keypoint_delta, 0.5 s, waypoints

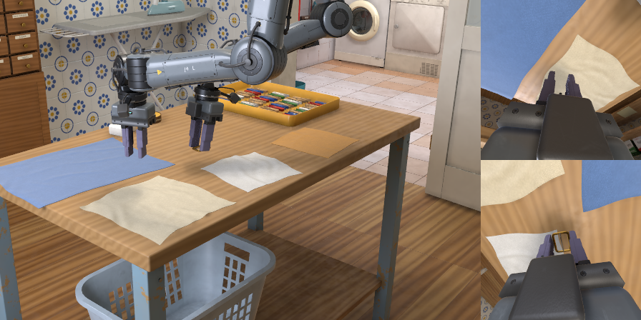R -103 578 1592, -14 98 -14, -70 0 72, 34. L -253 551 1463, 0 100 0, 96 0 -28, 24. Base. Camera 644, 0 36 93, 100 -1 0

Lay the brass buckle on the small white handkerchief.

R503500467500500504507500485 L500501500500500497501500502 B500500500
